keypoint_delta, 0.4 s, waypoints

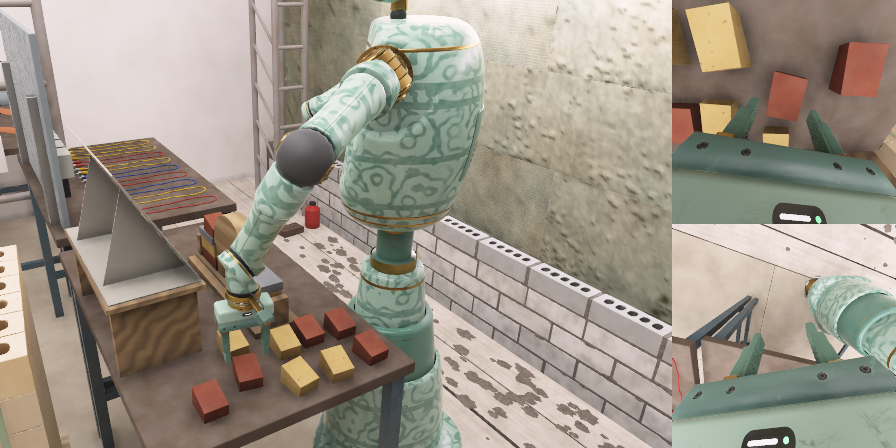R -51 619 1766, 1 100 -1, 89 -1 -45, 59. L -169 730 975, 0 100 1, -93 1 -38, 68. Base. Camera 800, 1 41 91, 100 -2 0

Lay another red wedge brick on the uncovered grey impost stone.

R500500500 L501547498501499497501500497 B500500500
